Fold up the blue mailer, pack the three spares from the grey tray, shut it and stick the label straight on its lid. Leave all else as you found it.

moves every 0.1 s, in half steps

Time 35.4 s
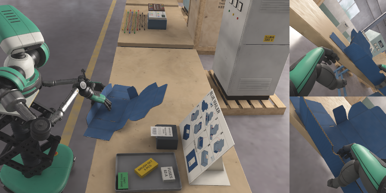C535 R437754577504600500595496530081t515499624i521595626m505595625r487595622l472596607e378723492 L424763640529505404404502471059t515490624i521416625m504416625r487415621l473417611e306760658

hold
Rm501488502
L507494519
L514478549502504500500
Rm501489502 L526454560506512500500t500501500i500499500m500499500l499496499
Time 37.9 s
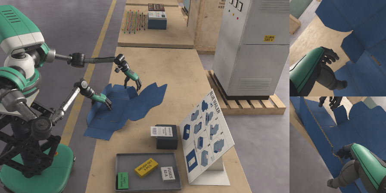C535 R437753578501600500595499531079t515499624i521595626m505590626r487595622l472596607e378723493 L482752634493600502403492521067t515494624i521412625m504412625r487412622l473410609e386718669

Rm499498502 L476536502
R500512496m499500501 L469514506
R498512496t500501500m499502500 L471512508500496502500
R496512496t499501500m499502500 L471512508500492504500m500503501
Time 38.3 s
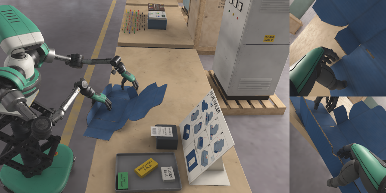C535 R437753578500600500595500531079t516499625i521595626m504592626r487595622l472596607e379723493 L477753635495600501402495519069t515494624i521412625m504409625r487412622l473410609e381722673

R492512495m499502500 L463512511500488504500m499503501
R490512495m499501500 L453512515500484504500m499504501
R488512497t499500500m499501500 L449512514500482506500m499505501
R488512499 L449512512500484506500
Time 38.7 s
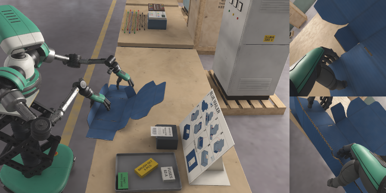C535 R435753577500600500595500531080t515499625i521595626m503595626r487595622l472596607e378723492 L468753637495600500400495508070t515494624i521410625m504408625r487412622l473410609e376725679

R488512499m500499500 L451512510500486506500m500507500e474504528
R490512499 L459514509502488506500i500503501
R492512499 L469514506502490506500m500508500
L480512503500494506500
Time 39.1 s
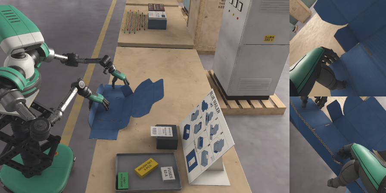C535 R433754577500600500595500531081t514499625i521595626m503595625r487595622l472596607e377723491 L461753639496600500400496500069t515494624i521412626m504410625r487412622l473410609e371726685

Rm501498500 Lm500507500
R500510500 L494514502
Rt501500499 Lm501507500
R500510500 Li500503500m501508500
R500516500 L498496502
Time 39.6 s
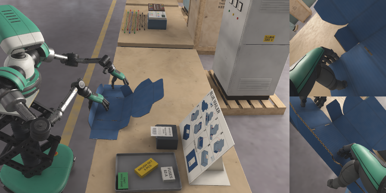C535 R433754577500600500595500531081t515499624i521595626m504595625r487595622l472596607e377723491 L460753639496600500400496500069t515494624i521411626m504411625r487412622l473410609e370726685

R500524500 L500462504498502506500i500503500
R500528500m501498501 L495438508486502503500
R498528500t500500501 L479440513468498498500i500499500m500502500
L463456517452492495500t500499500m500497500r500501500
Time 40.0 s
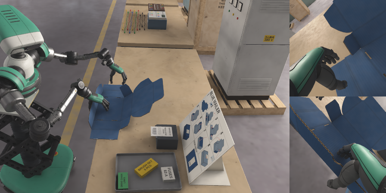C535 R433754577502600501595498531081t515498624i521595626m504594624r487595622l472596607e377723491 L458743640495599489400495501064t515494624i521414626m504418625r487412622l473410609e369724688

Rt500501501i501499499m501499502 L452466521444490494500m500495500
L446472522440490494500l500501500
L444478520438490493500
Rt500503500 L445492516436490493500t500498500m500501500r500501500
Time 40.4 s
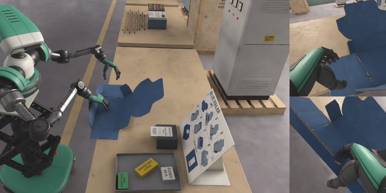C535 R433754577502600501595498531081t515498624i522594625m504595624r487595622l472596607e377723491 L445735642504583444400501494066t515494624i521413626m504413625r487412622l473411609e349727699

Rm501499502 L445508510436490493500t500493500i500502500m500502500
L443522508438490493500t500499500i500499500m499500500l500501500
Rt500502501 L441530506438490493500t500495500i500502500m500501500
Rm501499503 L440532504442492494500t500502500i500501500m499500500r500501500
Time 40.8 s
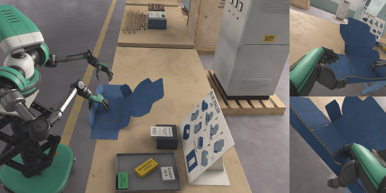C535 R433754577502600501595498531080t515499624i522594625m504594625r487595622l472596607e377723491 L432738642513550415401502486061t515490624i521414626m504414625r487413622l473412609e325736698

L436532499448492496500
Rm502500503 L426530493462494497500
Rt501501500 L415526484482498499500
L432518469494500500500m501500500
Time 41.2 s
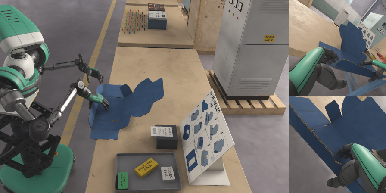C535 R433754577503600501595497531079t515500625i522594625m504594626r487595622l472596607e377723491 L415742640518530406402501482062t515491624i521415626m503415625r487414622l473412609e302745685

Rm501501501 L472512448
L511506439
L534502446502504502500
R500528500 L547502457502506502500
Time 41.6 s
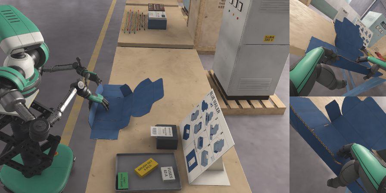C535 R433754577503600500595497531080t515499624i522594625m504594625r487595622l472596607e377724491 L417743628516530406401501484062t515491624i521415626m504415625r487414622l473412609e302746683

L556502468500508502500
L557502466500508504500
L549500455500510504500
Rt501500500 L534500444502510504500i500498500
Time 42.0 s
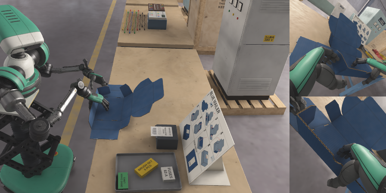C535 R433754577502600500595498531079t515499624i522594625m504594625r487595622l472596607e377723491 L426743621510530405401499489061t515491624i521416626m504415625r487414622l473412609e318749685

Rm501501502 L516500439502510504500i500497500
L494500439500512504500i500497499
Rt500501500m501502502 L476500442500512504500
L475500458500510504500
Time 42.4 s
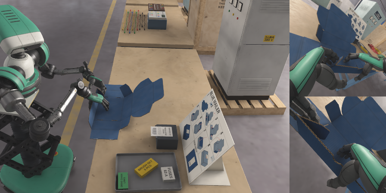C535 R433754577502600500595498531080t516499624i522594625m504594625r487595622l472596607e377724491 L424743607500530405400496499063t515491624i521413625m504414625r487414622l473412609e324750683

L487500479
Rt499501500 L505502518500496498500i500501501
L515502563498486494500e470496504
L515504595495480492500i500502501m500502500r500501500l500501500e452494504
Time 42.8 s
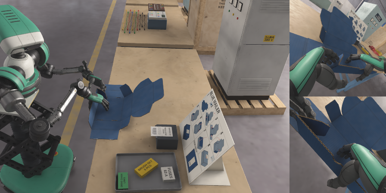C535 R433754577503600500595497531080t515499624i522594625m504594625r487595622l472596607e377724491 L425743614506530405400498493063t515491624i521414626m504414625r487414622l473412609e321750684

L504506607491482491500i500502500e440496498
Rm501502502 L490508608487484491500t500498500i500499500m499500500r500501500e435502483
L478510605482484493500t500493500i500502500m500501500
L471520592478484494500t500499500i500501500
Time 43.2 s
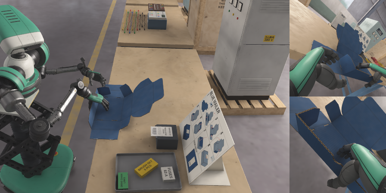C535 R433754577503600500595497531080t515499624i522594625m504594625r487595622l472596607e377724491 L422743636519519404402503481058t515488625i521415626m504415625r487415622l473413609e307750681

Rm502503502 L466536578478486496500t500495500i500504500m500502500
L470558552480490497500t500503500i500500499m499500500
Rt500500501 L480584525486494499500m500499500
L498586498490496501500i500499500m500499500
